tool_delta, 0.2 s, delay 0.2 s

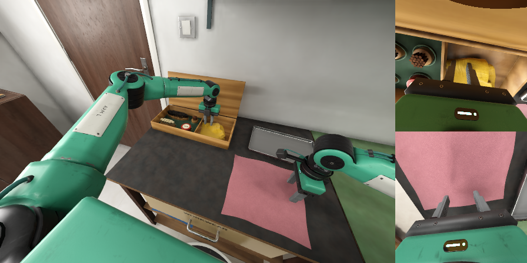R 335 470 213, 0 100 0, 36 0 93, 60. L 64 492 626, 0 100 0, 93 -1 -37, 26. Camera 522, 0 67 74, 100 0 0

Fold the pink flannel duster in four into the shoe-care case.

R500500500 L495503451500500500500
